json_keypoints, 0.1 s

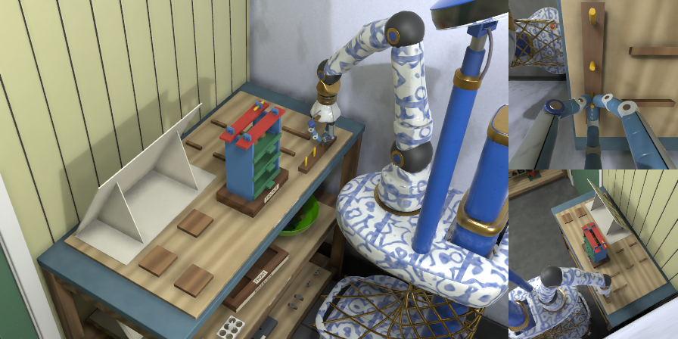R 374 -99 62, 0 0 -100, 87 -49 0, 3, tips 0 -10 146, 7 4 146, -8 4 146. Base. Camera -275 1302 1290, 41 -63 -67, -84 -55 0
{"arm": {"points": [374.4, -99.4, 181.5, 364.5, -93.4, 61.5, 384.1, -104.5, 61.5], "thumb": [0.0, -10.4, 145.9], "index": [7.1, 4.3, 146.4], "middle": [-8.1, 4.4, 146.0]}, "base": [0.0, 0.0, 0.000]}

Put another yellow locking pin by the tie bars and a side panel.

{"arm": {"points": [374.4, -99.4, 193.3, 365.6, -94.0, 73.3, 383.0, -103.8, 73.3], "thumb": [0.0, -2.2, 141.8], "index": [-2.7, -1.6, 139.5], "middle": [2.0, -1.1, 139.8]}}
